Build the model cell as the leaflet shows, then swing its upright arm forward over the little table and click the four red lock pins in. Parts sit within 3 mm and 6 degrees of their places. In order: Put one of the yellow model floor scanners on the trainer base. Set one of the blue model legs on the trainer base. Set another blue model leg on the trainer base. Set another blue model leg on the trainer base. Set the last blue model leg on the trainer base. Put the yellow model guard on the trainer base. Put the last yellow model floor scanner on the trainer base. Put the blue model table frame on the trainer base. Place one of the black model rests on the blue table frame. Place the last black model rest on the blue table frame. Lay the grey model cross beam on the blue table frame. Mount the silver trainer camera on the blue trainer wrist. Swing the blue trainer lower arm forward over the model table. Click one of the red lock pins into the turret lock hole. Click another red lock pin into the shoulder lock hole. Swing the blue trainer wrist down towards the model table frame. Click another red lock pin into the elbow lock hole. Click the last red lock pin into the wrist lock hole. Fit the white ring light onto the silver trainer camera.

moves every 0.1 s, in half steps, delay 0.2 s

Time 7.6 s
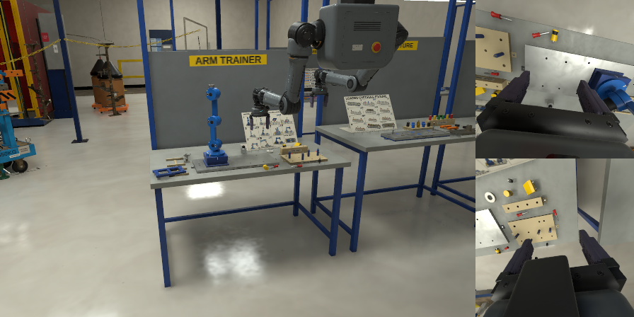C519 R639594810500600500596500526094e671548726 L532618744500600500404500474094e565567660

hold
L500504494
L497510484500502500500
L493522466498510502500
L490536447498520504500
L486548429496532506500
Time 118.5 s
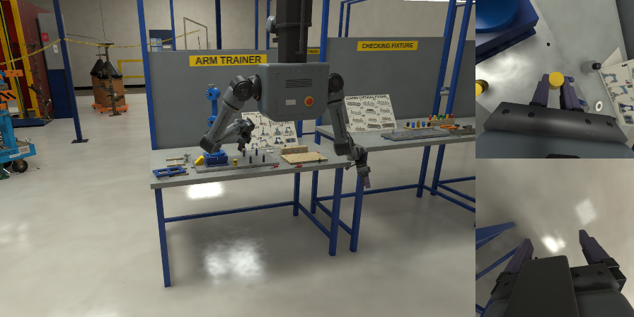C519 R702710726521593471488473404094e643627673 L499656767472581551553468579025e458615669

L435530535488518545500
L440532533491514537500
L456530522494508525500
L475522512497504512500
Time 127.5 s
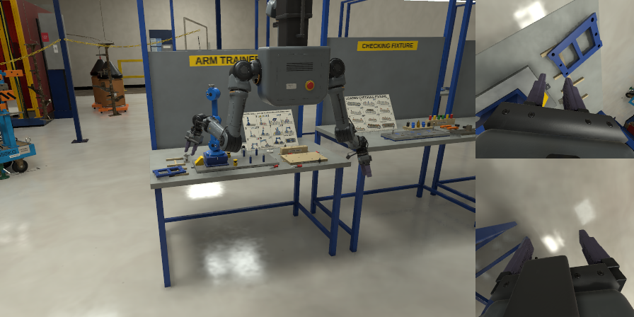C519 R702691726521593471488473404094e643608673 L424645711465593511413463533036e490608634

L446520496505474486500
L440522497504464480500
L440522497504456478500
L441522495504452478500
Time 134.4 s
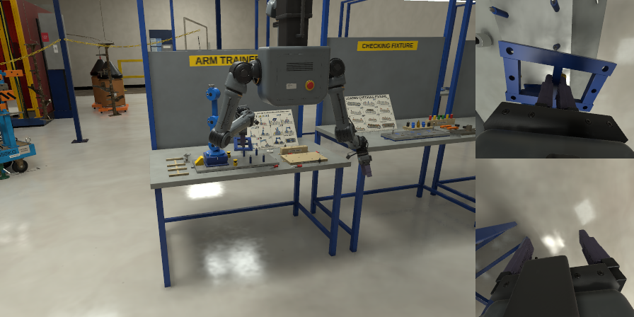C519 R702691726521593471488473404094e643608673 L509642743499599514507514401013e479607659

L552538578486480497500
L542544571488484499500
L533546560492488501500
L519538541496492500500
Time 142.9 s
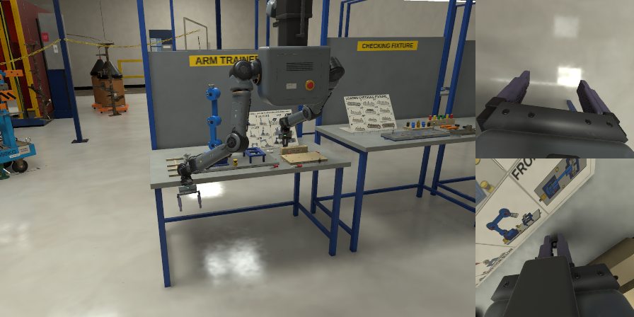C519 R587673838509594533597500474013e612590740 L434703641515591460402508483094e497608631

R483456493500496500500
R463444485500492500500
R433450471498484500500
R414462459496478500500
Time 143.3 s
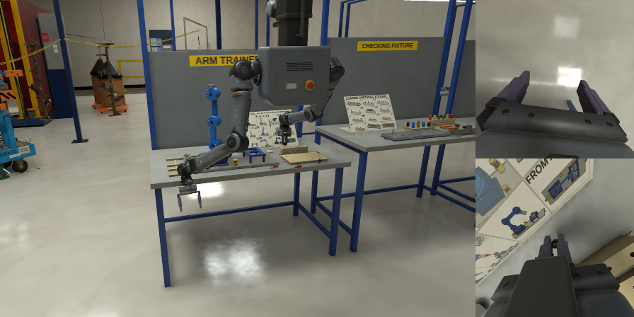C519 R585666837508594533597500477013e614592738 L434703641515591460402508483094e497608631

R408470449498474500500
R407476443498472500500
R411480441498470500500
R411480441498468500500
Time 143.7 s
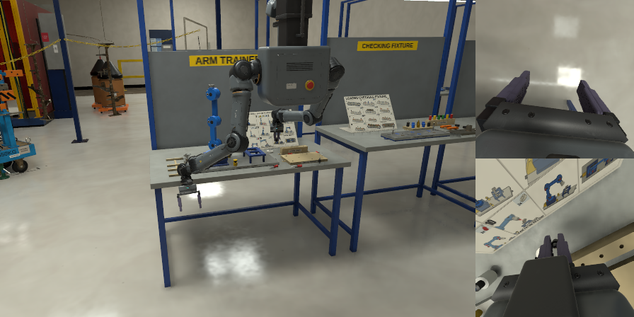C519 R564657826501595533600500496013e610597731 L434703641515591460402508483094e497608631

R413480437498468500500
R415480435500468502500
R416480432500468502500
R418482430500468500500
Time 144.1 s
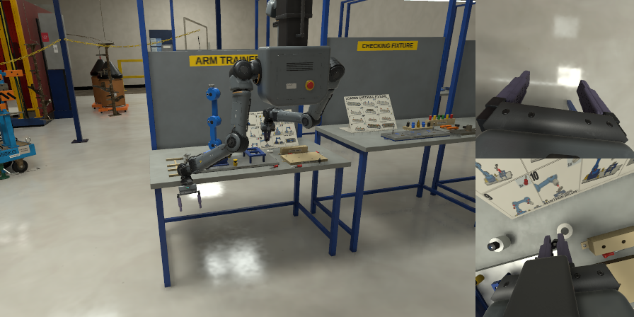C519 R545653812493595532598500521013e607600725 L434703641515591460402508483094e497608631

R420482426502470500500
R424486426502474502500
R434498429500478502500
R443510436500482500500e493504489
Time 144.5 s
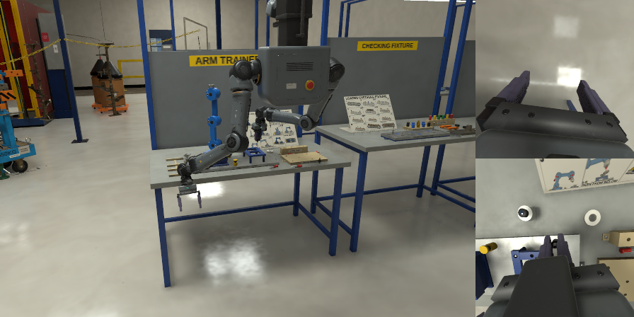C519 R528649795486594530591500542013e604602719 L434703641515591460402508483094e497608631

R460518457500488500500
R480518478
R493512491
hold
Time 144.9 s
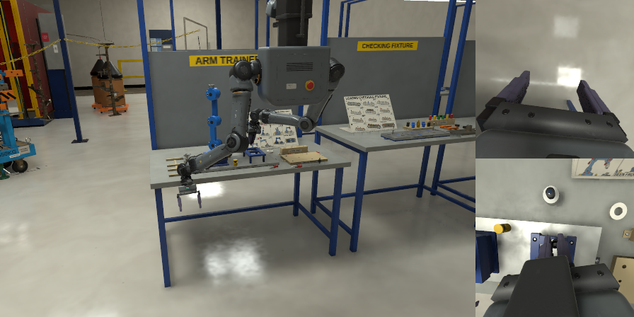C519 R519652785483594529586500550013e602602717 L434703641515591460402508483094e498608631

hold
hold
R500506500
R498512498
R498516498
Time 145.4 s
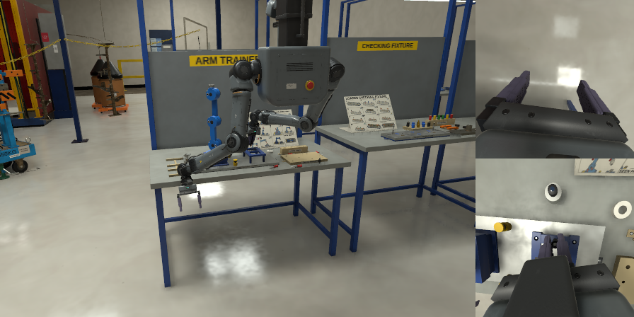C519 R519652785483594529587500550013e602602717 L434703641515591460402508483094e498608631

R500518500
R502518500
R502518498
hold
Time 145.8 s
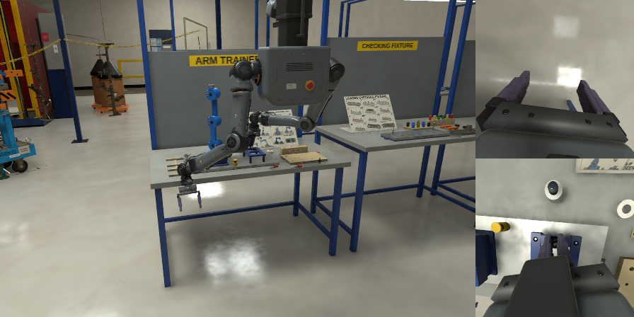C519 R518656785483594529587500550013e602602717 L434703641515591460402508483094e498608631

R502506498
hold
hold
R502502500
R502500502500500500518
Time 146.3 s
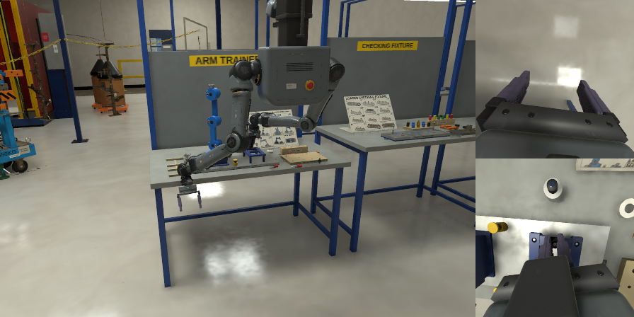C519 R518657785483594529587500550013e602602717 L434703641515591460402508483094e497608631

R502500502
hold
hold
hold
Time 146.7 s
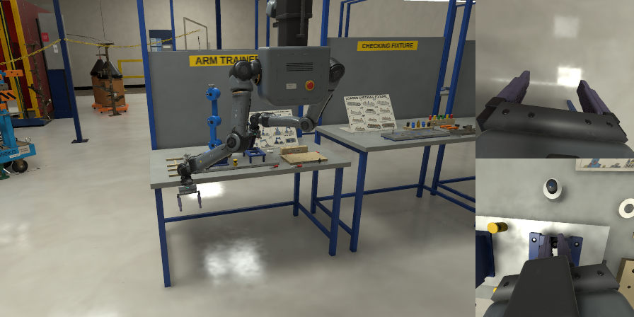C519 R519658785483594529587500550029e603602717 L434703641515591460402508483094e498608631

hold
R500496500
R502488498
R507476491500500500506
R521458482502500502500
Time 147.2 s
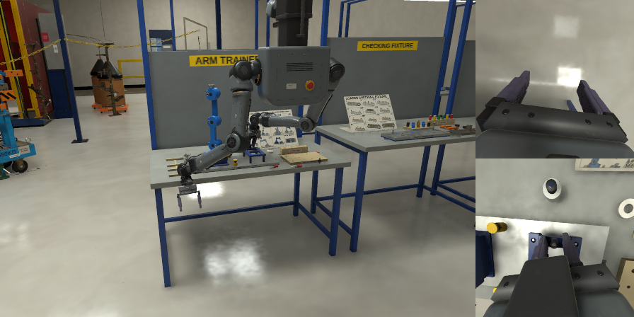C519 R519657785483594529587500550031e603602717 L434703641515591460402508483094e498608631

R538446475504502504500
R564458469509502507500 L502500500
R583474465513504511500
R596488466517504513500
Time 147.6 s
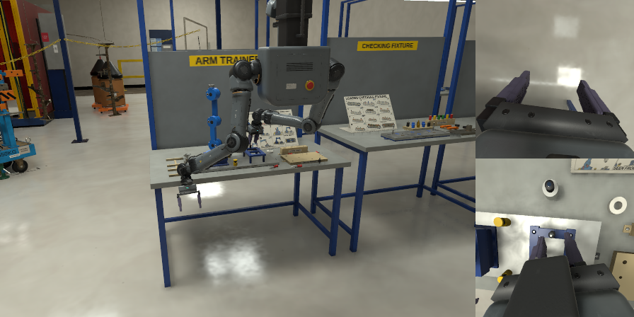C519 R525647781481593532587501549037e613607711 L434703641515591460402508483094e498608631

R598498468519504513500
R598502470519506513500
R598504470517506513500
R598508470515506509500e638450495
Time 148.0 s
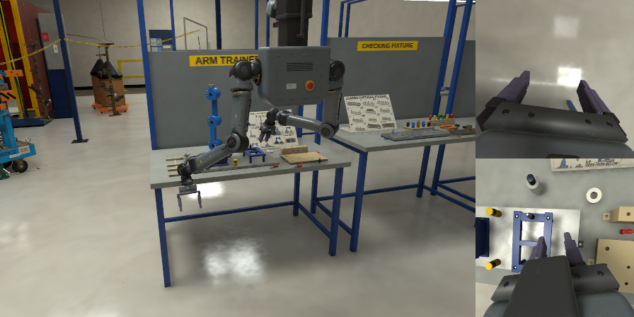C519 R545645773474586544588503547037e642607703 L434703641515591460402508483094e498608631

R600510470515508507500e627440504
R600510472510510503500e608442493
R600514468506510500500
R600516468502510496500
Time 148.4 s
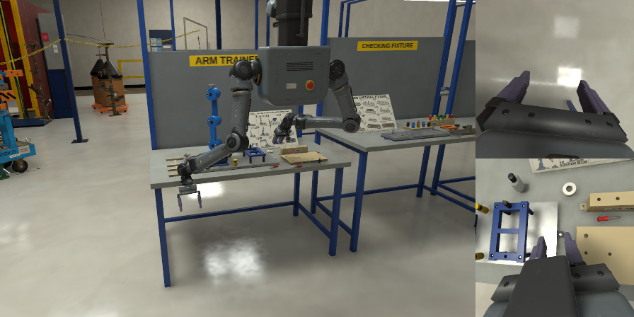C519 R567646767471578555591504542037e669595702 L434703641515591460402508483094e498608631

R602516468496510494500
R604518470489510493500
R604520468487510489500
R602522466483510489500
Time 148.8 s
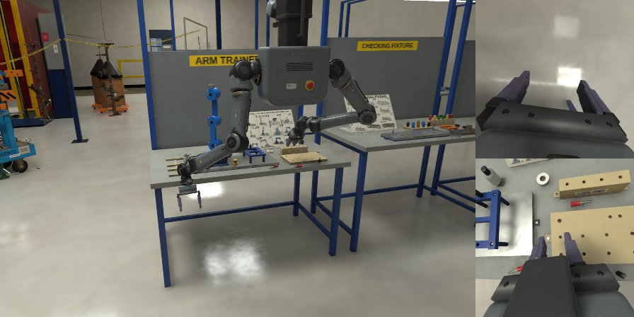C519 R590649760477580556594502535037e685582697 L434703641515591460402508483094e498608631

R602524466479508490500e553420510
R602526468477506492500e546418520
R598530470477506494500
R586540475480504496500
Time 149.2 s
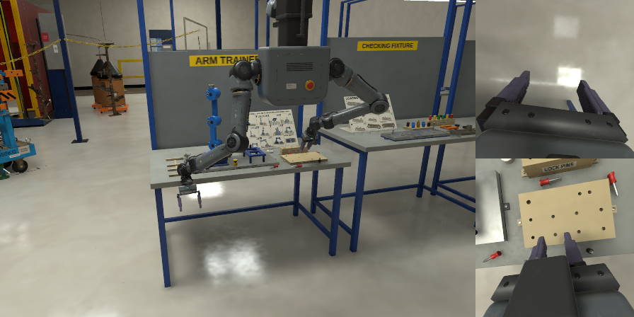C519 R612654753487588546596499529037e697565698 L434703640515591460402508483094e498608631

R571544482484502497500
R547538490490502499500
R526526498494502500500
R508514499
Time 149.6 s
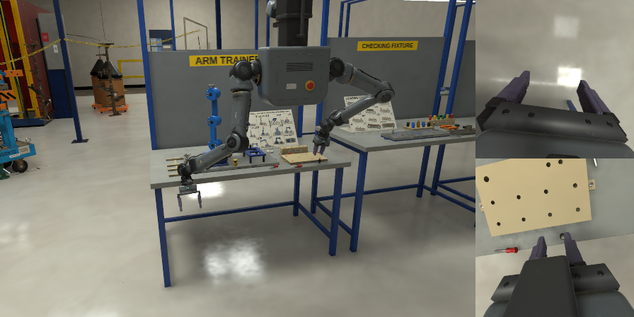C519 R630663748491593534596500527037e701557700 L434703641515591460402508483094e498608631

hold
R500502500
hold
hold
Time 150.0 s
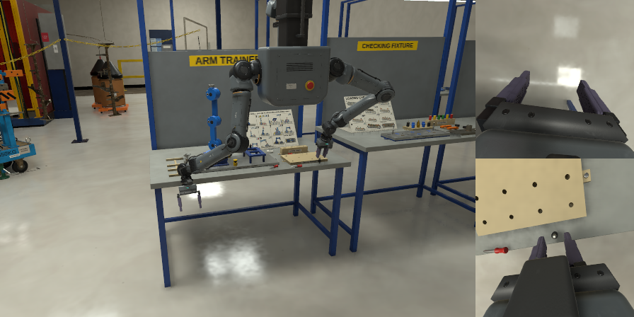C519 R632665748491594533597501526037e700557700 L434703641515591460402508483094e498608631

R498506502
R496514506
R497526510
R497532514
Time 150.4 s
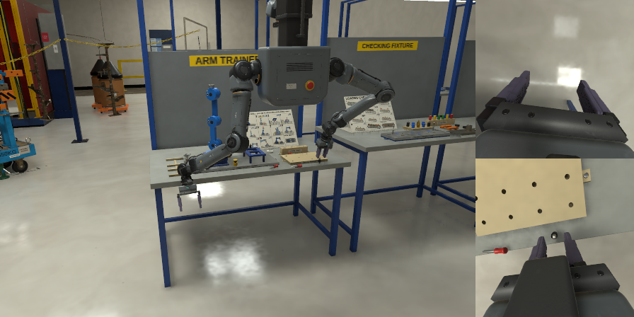C519 R632666748491594533597501526037e700558700 L434703641515591460402508483094e498608631

R497528512
R498520506
hold
R500502502
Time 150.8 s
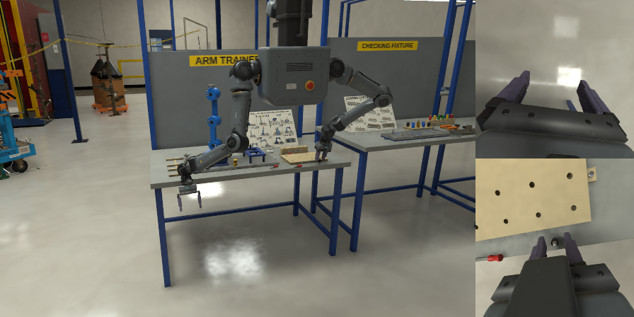C519 R631672751491594533597501526037e698564698 L434703641515591460402508483094e498608631

hold
R500500500500500500463
hold
hold
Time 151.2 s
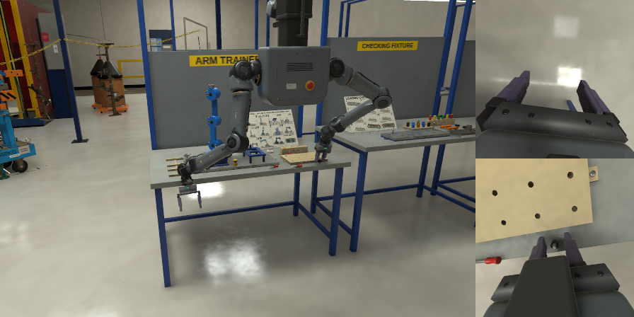C519 R631673751491594533597501526037e697565698 L434703641515591460402508483094e498608631

hold
hold
hold
hold
hold
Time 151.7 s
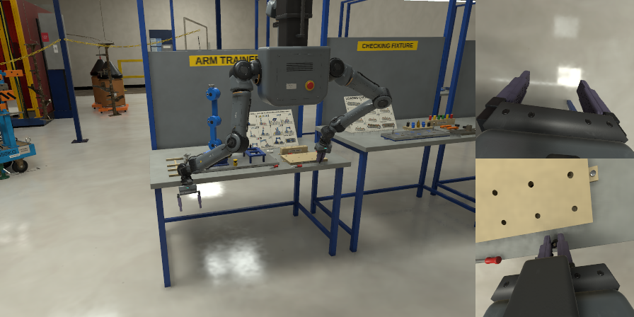C519 R631673751491594533597501526014e697565698 L434703641515591460402508483094e498608631

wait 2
R500490500
R502478502
R506464506
R513456513502498498500
